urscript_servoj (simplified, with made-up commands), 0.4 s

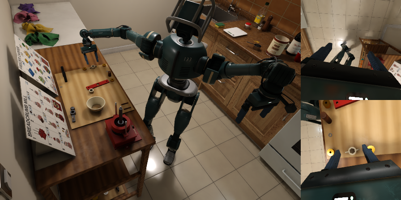R joints 110 125 -105 73 -75 98 -110, 120 -649 72, 22 42 -88, 88 -48 -1, 68. L joints 150 49 -130 65 -62 114 -125, 438 432 433, 0 0 -100, 72 -69 0, 110. Torso joints 407. Base. Camera 1095 266 989, -66 -27 -71, -47 88 10
right: servoj([1.9114, 2.1857, -1.8404, 1.2774, -1.3013, 1.7153, -1.9256])
right: rq_move(98)
left: servoj([2.6184, 0.8600, -2.2655, 1.1371, -1.0800, 1.9878, -2.1859])
left: rq_move(0)
set_torso([0.407])
set_base([0.000, 0.000, 0.0000])

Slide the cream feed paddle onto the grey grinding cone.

right: servoj([1.9210, 2.1785, -1.8879, 1.2577, -1.3059, 1.6839, -1.9584])
